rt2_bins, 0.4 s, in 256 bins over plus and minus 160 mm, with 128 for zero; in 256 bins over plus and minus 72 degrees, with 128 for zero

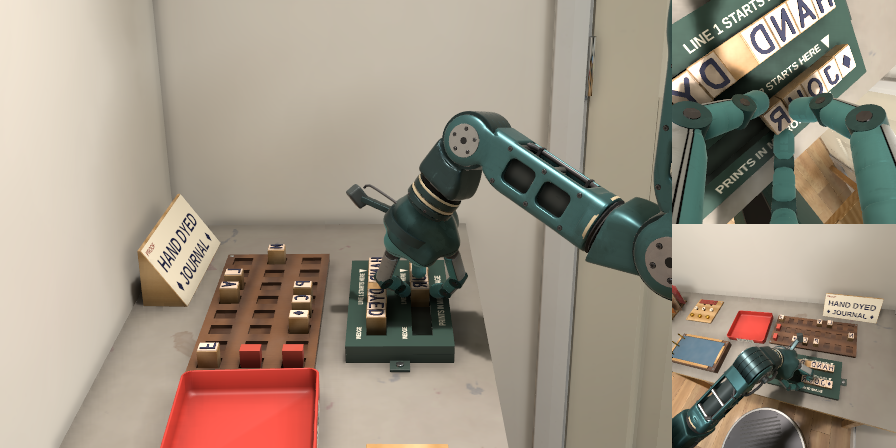R 220 -330 47, -19 -48 -86, -97 -6 25, 24, tips 0 -23 153, 12 7 149, -21 12 153. Camera 713 736 601, -31 -87 -37, -94 35 -3

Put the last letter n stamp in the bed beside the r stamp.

0 130 124 144 128 128 128 196 128 126 128 134 131 130 128 129 128
